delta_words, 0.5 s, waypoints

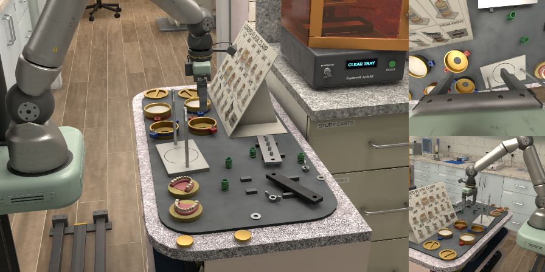R -22 599 1467, 0 100 -1, 7 -1 -100, 110. Base. Camera 741, -1 44 90, 100 3 0

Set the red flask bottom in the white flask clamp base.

R right 2 down 77 away 100 cw 1 B500500500
